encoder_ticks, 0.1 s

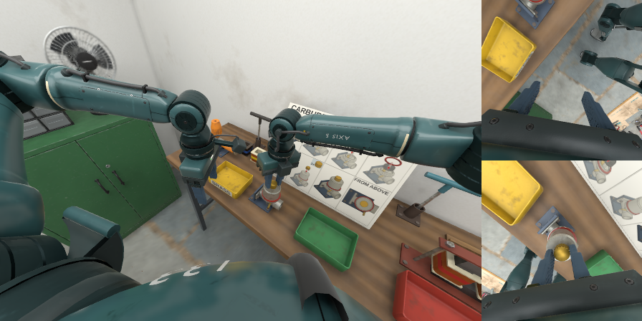R joints 95 6 -103 82 -83 78 -143, 454 40 124, 0 0 -100, 62 -78 0, 28. L joints 118 56 -115 132 101 -79 -9, 329 198 186, 0 -1 -100, -99 -15 0, 74. Torso joints 410. Base. Camera 108 28 524, 69 25 -68, 33 -94 0
3133,2112,876,2986,1102,2938,419,28,3390,2683,744,3555,3198,1152,1943,74,410,0,0,2048

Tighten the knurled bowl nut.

3134,2112,876,2986,1102,2938,420,19,3390,2683,744,3555,3198,1152,1943,74,410,0,0,2048
